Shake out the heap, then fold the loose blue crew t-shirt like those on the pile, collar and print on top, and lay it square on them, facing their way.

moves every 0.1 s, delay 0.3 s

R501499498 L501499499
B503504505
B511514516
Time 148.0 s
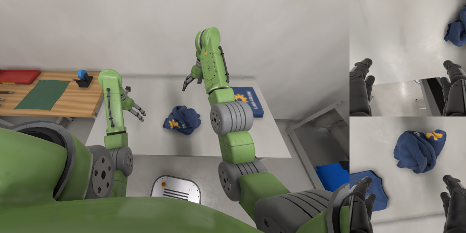C559 R532625371500600500402500519126t518426647i518574647m482574647r482426647e543580297 L439645342500600500598500481126t518574647i518426647m482426647r482574647e452608270 E511558

R499500500 B521527530
B528536540
B531540544
L495503503 B529537541
B522528531
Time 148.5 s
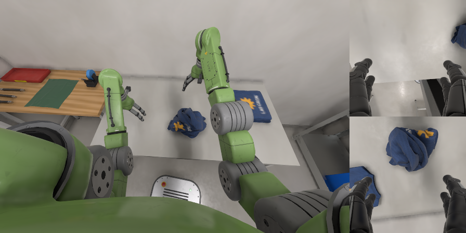C558 R531624372499600500402499519126t518426647i518574647m482574647r482426647e541580299 L438644343499600501598501481126t518574647i518426647m482426647r482574647e449608273 E511558

B511515517
hold
hold
hold
hold
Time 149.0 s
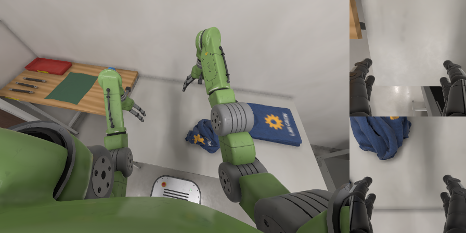C559 R534625369501600499402501519126t518426647i518574647m482574647r482426647e546580293 L441645340500600500598499481126t518574647i518426647m482426647r482574647e455608266 E511558

hold
hold
hold
hold
hold
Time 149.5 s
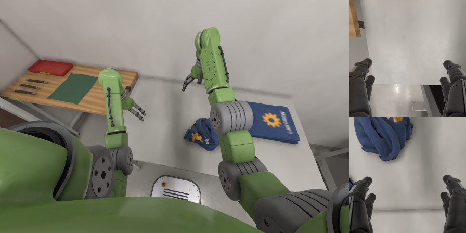C559 R533625371500600499402500519126t518426647i518574647m482574647r482426647e544580296 L439645342500600500598500481126t518574647i518426647m482426647r482574647e452608269 E511558

hold
R497503493500503500500
R492508487500507500500
R488512478500511500500
R486514471500513500500
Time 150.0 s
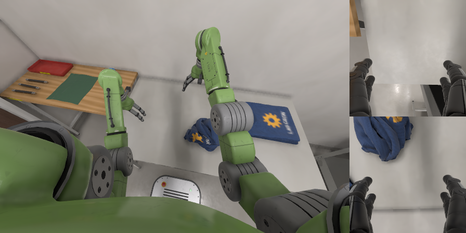C559 R532625370500600500402500520126t518426647i518574647m482574647r482426647e543581296 L439645342500600500598500481126t518574647i518426647m482426647r482574647e452608270 E511558

R485516468500515500500
R485516467500515500500
R486517468499515500500
R485517469499515501500
R485517470499515500500
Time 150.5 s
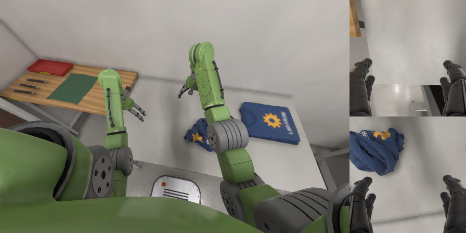C559 R525633356500600501410500543126t518426647i518574647m482574647r482426647e541592284 L439645342500600500598500481126t518574647i518426647m482426647r482574647e452608270 E511558

R485517469499515500500
R485517468499515500500
R485517468500515500500
R485517468500515500500
R486517470499515501500
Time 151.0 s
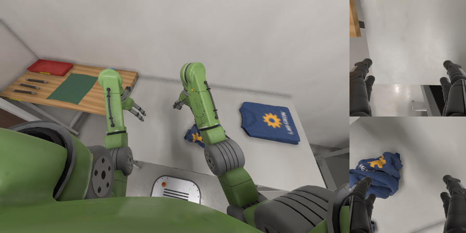C559 R518641342500600500423500564126t518426647i518574647m482574647r482426647e540601273 L439645342500600500598500481126t518574647i518426647m482426647r482574647e452608270 E511558

R488513476499512501500
R492510482499509500500
R496505490
R499501496
hold
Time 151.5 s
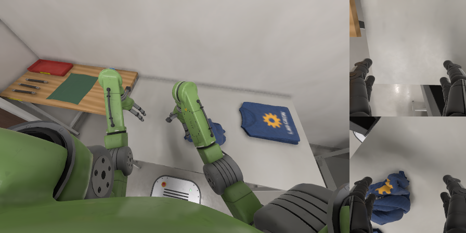C559 R510649328500600501441500581126t518426647i518574647m482574647r482426647e540611262 L439645342500600500598500481126t518574647i518426647m482426647r482574647e452608270 E511558

hold
hold
hold
R501499498
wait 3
R502503499t500505500i500495500m500495500r500505500e502499499
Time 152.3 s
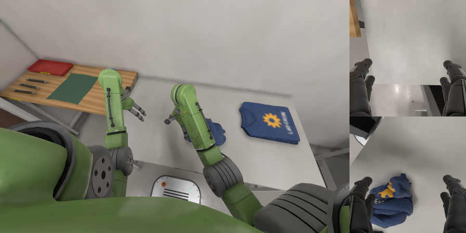C559 R510650326500600500443500582126t518426647i518574647m482574647r482426647e540612260 L439645342500600500598500481126t518574647i518426647m482426647r482574647e452608270 E511558

R505507499t500511500i500489500m500489500r500511500e503501497
R508512499t500511500i500489500m500489500r500511500e504504495
R510516500t500509499i500489499m500489499r500511499e505507495
R510518500t500506500i500489500m500489500r500511500e505508495
R510518500t500505500i500489500m500489500r500511500
R509518500t500506500i500488500m500488500r500512500
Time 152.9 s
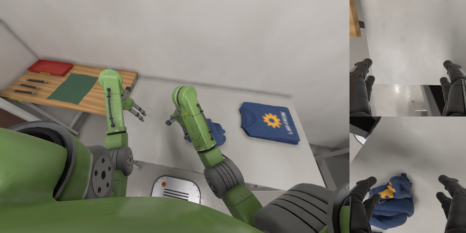C559 R512654326500600500443500582109t518438647i518562647m482562647r482438647e542614259 L439645342500600500598500481126t518574647i518426647m482426647r482574647e452608270 E511558

R509518500t500507500i500496500m500496500r500504500
R509518499t500508500i500496500m500496500r500504500
R509518499t500508500i500496500m500496500r500504500
R508518500t500500501i500493500m500493500r500507500
R508519500t500511500i500476497m500476497r500524497
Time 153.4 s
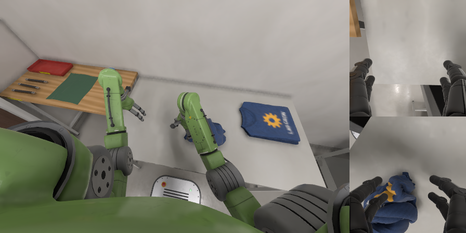C559 R516662327500600500443500582085t518447647i518548647m482548647r482452647e543617257 L439645342500600500598500481126t518574647i518426647m482426647r482574647e452608270 E511558

R508519500501501500500t500502500i500499500m500499500r500501500
R507519500i500502500m500502500r500498500
R507518500t500498500i500511501m500511501r500488501
R507518500i500506500m500506500r500494500
R505515499
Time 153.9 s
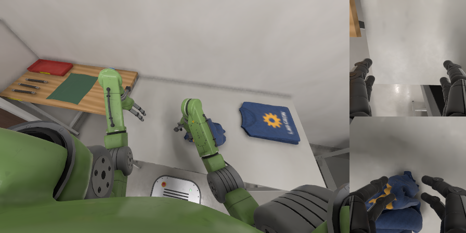C559 R520674327500600500444500583063t518457647i518536646m482536646r482464646e545623255 L439645342500600500598500481126t518574647i518426647m482426647r482574647e452608270 E511558

R503511499
R502505499
hold
hold
hold
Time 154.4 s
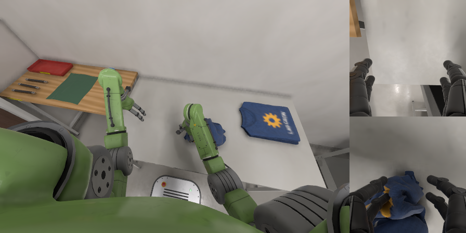C559 R523681327500600500444500583072t518456647i518544647m482544647r482456647e546626254 L439645342500600500598500481126t518574647i518426647m482426647r482574647e452608270 E511558

R499501499t500505499i500495500m500495500r500505500
R498502500t500510499
R497503501t500505500i500495500m500495500r500505500
R496503501t500505500i500495500m500495500r500505500
R496504501i500495500m500495500r500505500
R497504500t500506499i500491499m500491499r500509499
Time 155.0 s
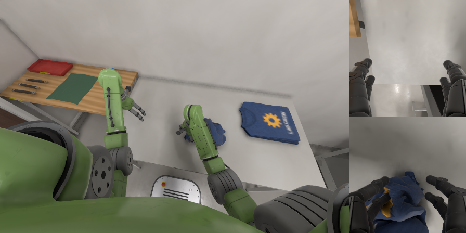C559 R522682328500600500444500583061t518463646i518540647m482540647r482460647e546627255 L439645342500600500598500481126t518574647i518426647m482426647r482574647e452608270 E511558

R498504500t500519495i500473493m500473493r500527493
R498504500t500499500i500500501m500500501r500501500
R498505500i500508502m500508502r500493502
R499506500r500485504
R500506499r500491501
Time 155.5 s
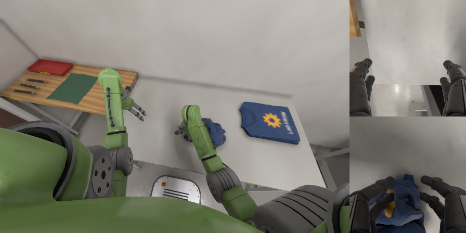C559 R521684328500600500444500583039t518472645i518527645m482527645r482472645e545627255 L439645342500600500598500481126t518574647i518426647m482426647r482574647e452608270 E511558

R501505499i500502500r500494501
R501505499r500497500
R501505499
R500506499r500501500
R500505499r500502500
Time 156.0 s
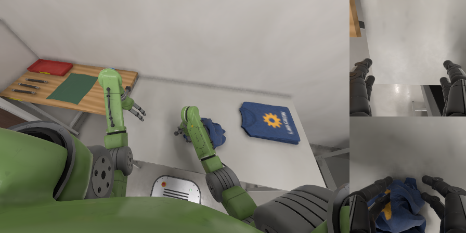C559 R520688329500600500444500583053t518466646i518534647m482534647r482462647e545628256 L439645342500600500598500481126t518574647i518426647m482426647r482574647e452608270 E511558

R500505499r500502500
R501506499r500503499
R501508499r500504500
R500499499r500505500
hold
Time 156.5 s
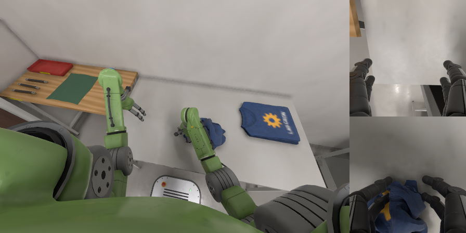C559 R520690329500600500444500583053t518465646i518534647m482535647r482461647e545629256 L439645342500600500598500481126t518574647i518426647m482426647r482574647e452608271 E511558

Rr500505500
Rr500504500
Rr500504500
Rr500504500
hold
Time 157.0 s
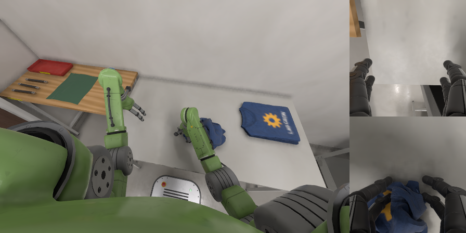C559 R520690329501600500444500583053t518465646i518534647m482535647r482465646e545629256 L439645342500600500598500481126t518574647i518426647m482426647r482574647e452608270 E511558

hold
hold
Ri500499500m500499500
Rt500504501i500495500m500495500r500505501
Rr500505501
Rt500505500i500495500m500494500r500505500
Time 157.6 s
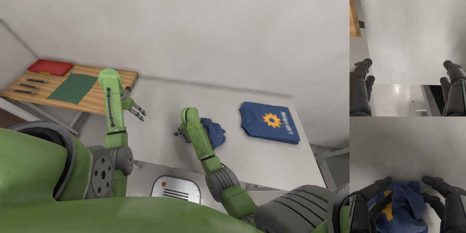C559 R520690329500600500444500583053t518466646i518534647m482534647r482466646e545629256 L439645342500600500598500481126t518574647i518426647m482426647r482574647e452608270 E511558

Rt500506500i500494500m500494500r500506500
Rt500506500i500494500m500494500r500506500
Rt500505500i500494500m500494500r500506500
Rt500506500i500494500m500494500r500506500
Rt500506500i500494500m500494500r500507500
R501501499t500506500i500494500m500493500
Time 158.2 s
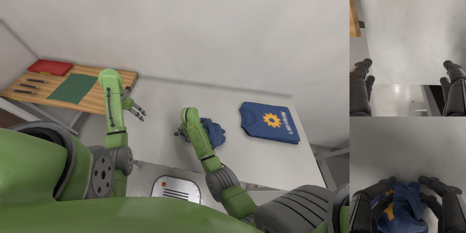C559 R520690329500600500444500583035t518475647i518525647m482527647r482470647e545629256 L439645342500600500598500481126t518574647i518426647m482426647r482574647e452608271 E511558

Rt500506500i500494500m500493499r500507499
Rt500506500i500494500m500493499r500507499
R500502500t500506500i500494500m500493499r500507499
Rt500506500i500494500m500493500
R500501499t500506500i500494500m500494500r500501500
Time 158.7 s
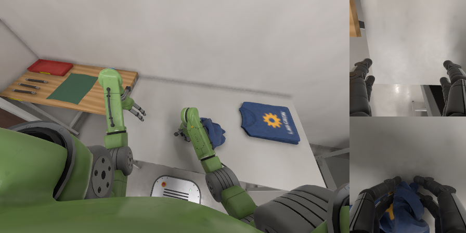C559 R520690329500600500444500583017t518484647i518517647m482519647r482475647e545629256 L439645342500600500598500481126t518574647i518426647m482426647r482574647e452608271 E511558

Rt500506500i500494500m500493500
Rt500506500i500494500m500492499
Rt500506499i500493499m500491498
Rt500507499i500492499m500491499
Rt500503499i500496499m500492499
